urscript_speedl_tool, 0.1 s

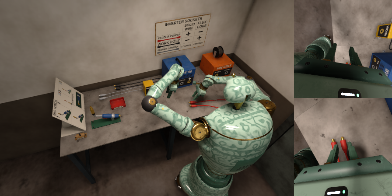R 378 1121 1012, -41 91 -2, -3 0 100, 30. L 126 899 847, -19 98 -2, -6 1 100, 40. Base. Camera 2020, -2 74 67, 100 3 0

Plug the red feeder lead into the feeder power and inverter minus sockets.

speedl(in_tool([-0.036, -0.003, 0.059, 0.00, 0.00, 0.00]), a=5) # right
rq_move(188) # right
speedl(in_tool([0.000, 0.000, 0.000, 0.00, 0.00, 0.00]), a=5) # left
rq_move(163) # left
set_base([0.000, 0.000, 0.00])
